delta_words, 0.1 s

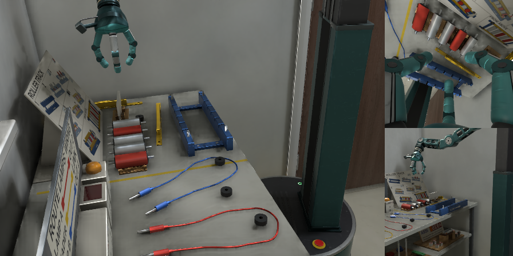R -233 326 1044, 0 100 0, -20 0 98, 60, tips 0 -39 152, 33 19 153, -33 19 153. Base. Camera 603, -2 46 89, 100 5 0

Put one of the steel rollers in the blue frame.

R right 1 down 12 open 1t500500501i500500500m500500500 B500500500
